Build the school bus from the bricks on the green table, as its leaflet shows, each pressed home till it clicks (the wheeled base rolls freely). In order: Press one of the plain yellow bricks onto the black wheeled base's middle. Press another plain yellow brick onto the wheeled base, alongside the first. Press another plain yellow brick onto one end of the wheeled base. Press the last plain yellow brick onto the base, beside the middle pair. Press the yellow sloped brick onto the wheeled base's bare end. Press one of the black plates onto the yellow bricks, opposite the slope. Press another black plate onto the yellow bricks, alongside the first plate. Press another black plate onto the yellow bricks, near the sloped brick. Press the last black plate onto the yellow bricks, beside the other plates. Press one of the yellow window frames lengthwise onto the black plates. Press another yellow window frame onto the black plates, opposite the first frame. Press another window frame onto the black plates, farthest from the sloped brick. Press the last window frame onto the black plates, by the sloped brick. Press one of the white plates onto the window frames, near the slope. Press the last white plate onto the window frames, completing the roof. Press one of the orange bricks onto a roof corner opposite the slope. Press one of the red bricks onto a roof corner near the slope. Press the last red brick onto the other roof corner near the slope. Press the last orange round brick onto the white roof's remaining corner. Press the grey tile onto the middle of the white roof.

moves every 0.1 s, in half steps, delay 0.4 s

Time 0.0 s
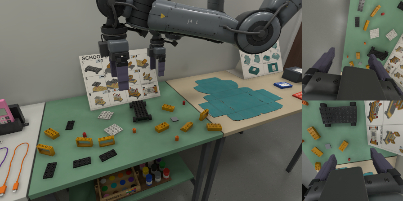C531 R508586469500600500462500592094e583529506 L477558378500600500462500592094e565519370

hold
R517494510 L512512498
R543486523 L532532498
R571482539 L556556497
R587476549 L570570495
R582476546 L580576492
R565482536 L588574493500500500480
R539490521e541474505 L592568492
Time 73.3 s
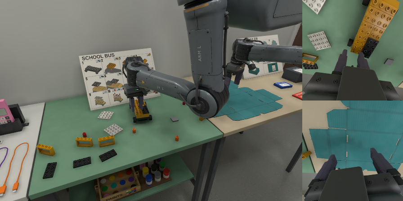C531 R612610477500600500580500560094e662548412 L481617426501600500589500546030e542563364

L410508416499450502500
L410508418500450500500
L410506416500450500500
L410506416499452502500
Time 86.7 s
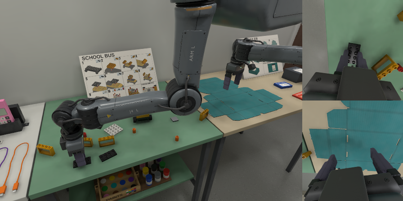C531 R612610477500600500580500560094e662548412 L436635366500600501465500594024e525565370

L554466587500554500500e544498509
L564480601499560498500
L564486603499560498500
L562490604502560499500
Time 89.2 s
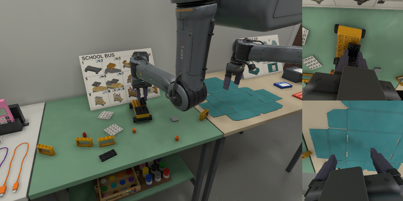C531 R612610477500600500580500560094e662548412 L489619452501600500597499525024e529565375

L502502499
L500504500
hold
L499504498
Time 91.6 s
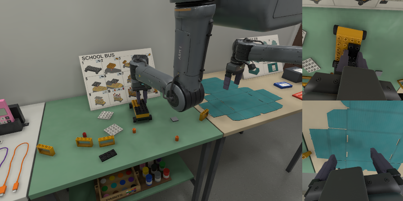C531 R612610477500600500580500560094e662548412 L488622453501600501597499525024e527565374

hold
hold
hold
hold
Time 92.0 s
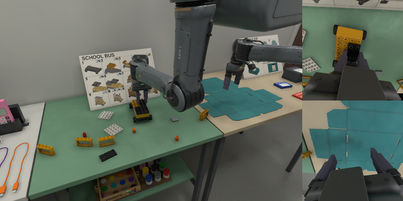C531 R612610477500600500580500560094e662548412 L489622453501600500596499526034e527565374

R500496500e497496497 L500496500
R500484500e497484497 L500484500e499484502
R500468500e499468498 L500468500e499468502
R500508500e480500487 L500508500e493496496
Re498524499 Le499524498
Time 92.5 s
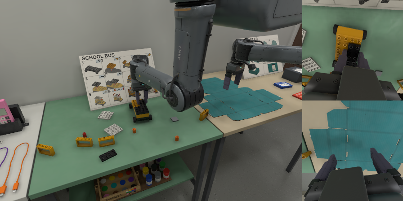C531 R612610477500600500580500560094e662548412 L488622452501600500596500526031e527565374

hold
hold
hold
R496500499 L496498499
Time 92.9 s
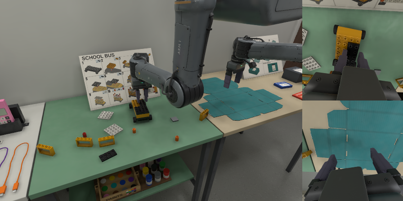C531 R612610477500600500580500560094e660545410 L489622453501600500596500526030e526562374

R500488500e498488501 L500488500e500488500
R502470501e498470499 L502472501e499470498
R500456500e502458501 L500458500e502458499
R498450499e510456508 L498450499e504458501
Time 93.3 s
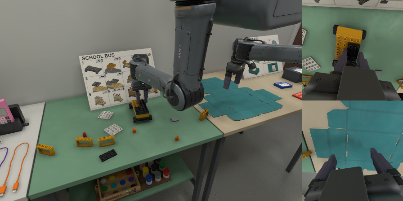C531 R612610477500600500580500560094e662547412 L488622452500600500596500526030e527565374

R500452500e511456510 L500452500e505460503
R501458502e503460505 L502458501e502460501
R498468501e490464492 L500466500e496460499
R498482499e479474485 L500482500e493468496
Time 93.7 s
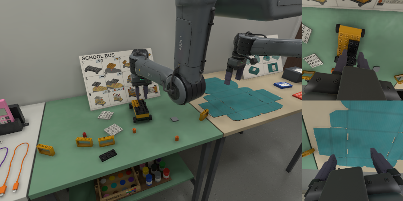C531 R612602477500600500580500560094e663542412 L488614452500600500596500526030e527559374

Re487490489 L500496500
hold
hold
hold
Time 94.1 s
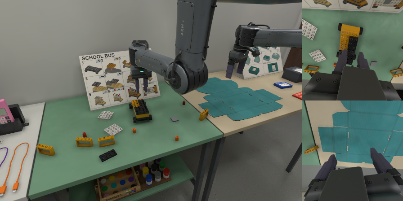C531 R612593477500600500580500560094e664533413 L488606453500600500596500526030e527550374

R500500500 L489504474500498500532
L477512444501494502500
L470520417501490502500
L464522402500488500500
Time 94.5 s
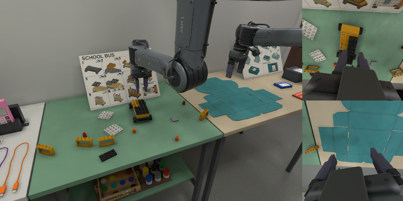C531 R612593477500600500580500560094e662531411 L489606453501600500596500526030e527549374

L461522397500486500500
L461522397500484500500
L459522397500484500500
L461524397498486501500
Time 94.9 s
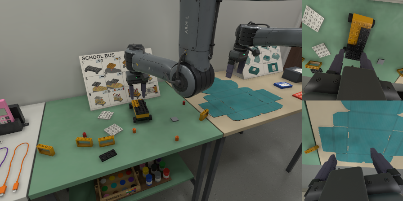C531 R612593477500600500580500560094e662531411 L483609439500600500595500532053e529548367

L461524397498486501500
L460522395500484500500
L458522395500484500500
L461524397498486501500
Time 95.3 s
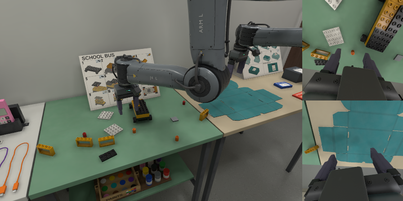C531 R612593477500600500580500560094e662531411 L474614416500600500591500543062e537547358

L463522404498486501500
L468522415500488500500
L476522440e481500482
L484520463e482498472
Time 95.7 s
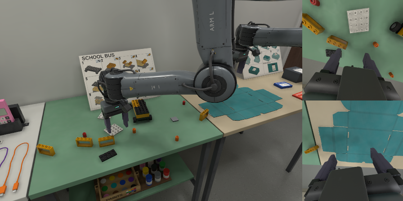C531 R612593477500600500580500560094e662531411 L465619392500600500585500553062e542546357

L492512479
hold
hold
hold
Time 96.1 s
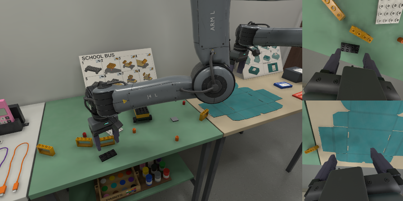C531 R612593477500600500580500560094e662531411 L459624376500600500581500558062e539546355

L499520502
L499538504
L502540501
L502532499
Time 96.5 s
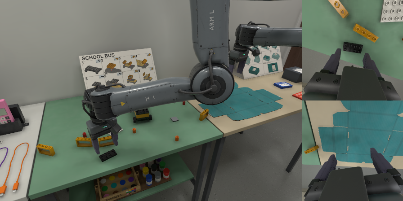C531 R612593477500600500580500560094e662531411 L459625375500600500581500558062e538546353

L500520500
L501510502
hold
hold
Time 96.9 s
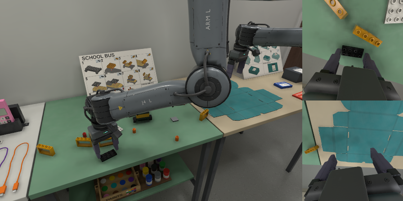C531 R612593477500600500580500560094e662531411 L459632375501600500581500558062e535545349

L498500501501500502484
hold
L500500500
hold
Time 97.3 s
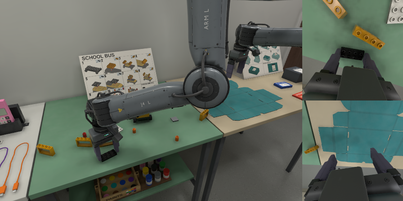C531 R612593477500600500580500560094e662531411 L459635375500600500581500558062e534545348

hold
hold
hold
hold
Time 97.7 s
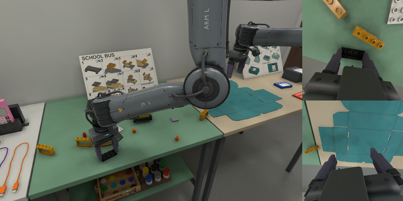C531 R612593477500600500580500560094e662531411 L459635375500600500581500558057e534545347

L500484500
L500466500500498500500
L501452504499490498500
L503444512499480498500
L512452538500472500500
L521466565500464500500
L530478591498456499500
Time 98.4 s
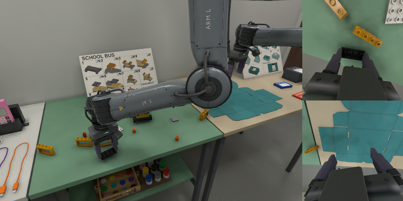C531 R612593477500600500580500560094e662531411 L459631375499600500581500559056e536545349

L532484607500452500500
L534488613500450500500
L534488615500448500500
L535490617502448499500
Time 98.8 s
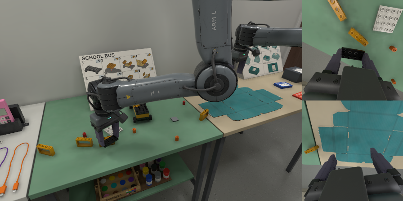C531 R612593477500600500580500560094e662531411 L461621383500600500567500574056e542546358

L534492615502448499500
L534494615500448500500
L534496615500448500500
L533498609502454499500
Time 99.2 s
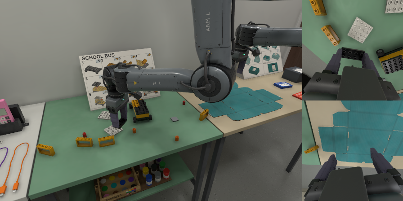C531 R612593477500600500580500560094e662531411 L469617408500600499534501594056e540546356

L530502598502462499500
L523508571500476500500
L514512546500490500500
L506508521
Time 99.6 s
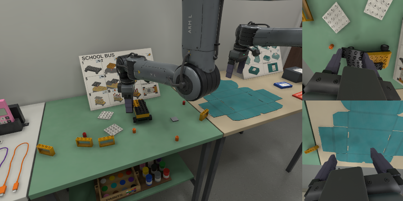C531 R612593477500600500580500560094e662531411 L476616433500600499494501600056e530548362

L502502506
hold
hold
L496502499500498500500
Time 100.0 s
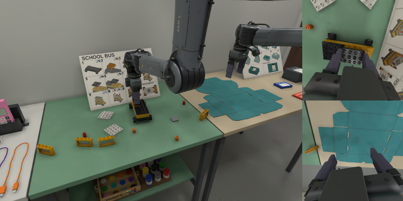C531 R612593477500600500580500560094e662531411 L481618450500600499475501597056e524548372

L491504498
L491506498
L498510499
L502510499
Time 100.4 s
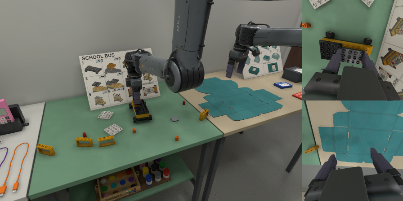C531 R612593477500600500580500560094e662531411 L481618451500600500475500597056e524548373

L502506499
hold
L501502498
L501504498
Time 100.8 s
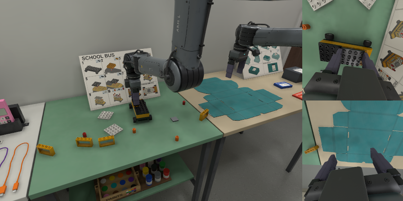C531 R612593477500600500580500560094e662531411 L480619450500600500474500597056e524548373

L500504500
hold
L500502500
hold
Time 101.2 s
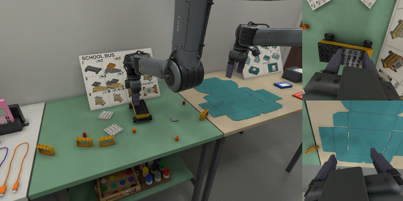C531 R612593477500600500580500560094e662531411 L480620450500600500474500597056e524548373

hold
hold
L500506500
L500508500
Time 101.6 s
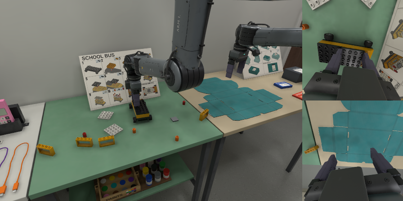C531 R612593477500600500580500560094e662531411 L480621450500600500474500597056e524548373

L501512498
L501514496
hold
hold
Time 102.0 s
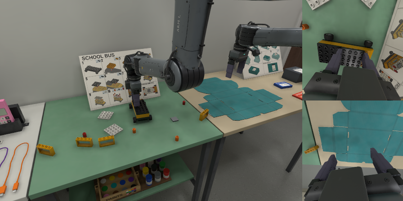C531 R612593477500600500580500560094e662531411 L480621450500600500474500597056e524548373

L502508493
L502502493
L501500496
hold
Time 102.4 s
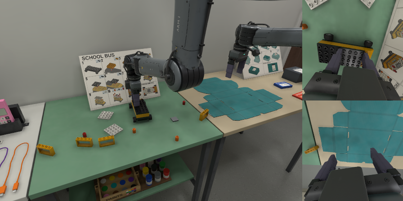C531 R611593477500600500580500560094e662531411 L480621451500600500474500597056e525548374

hold
L500500500500500500510
L500500500500500500505
hold
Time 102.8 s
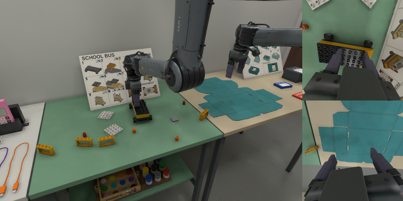C531 R612593477500600500580500560094e662531411 L480621450500600500474500597056e525548373

hold
hold
hold
hold
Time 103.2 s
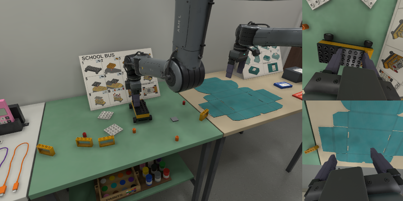C531 R612593477500600500580500560094e662531411 L480621450500600500474500597056e525548373

hold
L500496500
L500494500500500500477
L500496500
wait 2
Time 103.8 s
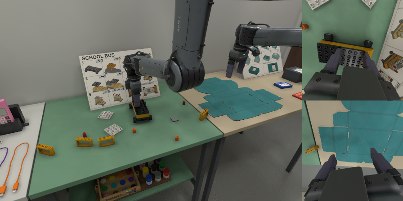C531 R612593477500600500580500560094e662531411 L480621450500600500474500597061e525548373

hold
hold
hold
hold
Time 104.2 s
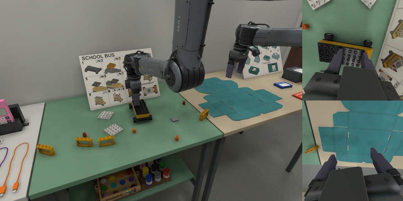C531 R612593477500600500580500560094e662531411 L480620450500600500474500597044e525548373

L500508500
L500514500
L501516498
L503520495
L502524491
L502522493
